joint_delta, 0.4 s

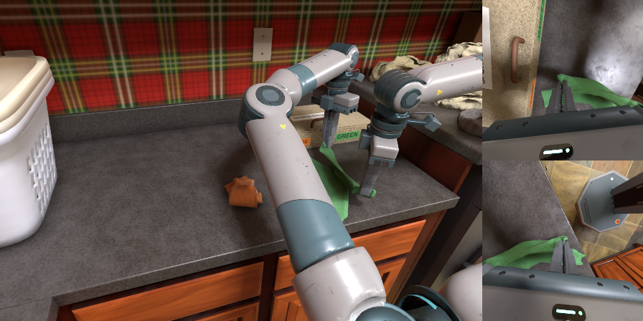R joints 127 11 -97 109 -58 82 30, 439 40 69, 4 -3 -100, -89 45 -5, 3. L joints 112 13 -96 68 113 -98 -4, 673 42 68, -4 -2 -100, -87 -50 4, 4. Torso joints 510. Base. Camera -70 442 524, 82 -14 -55, -15 -99 2

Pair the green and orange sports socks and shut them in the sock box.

R512391470471452461562497 L462572502514517493450498 B500500500
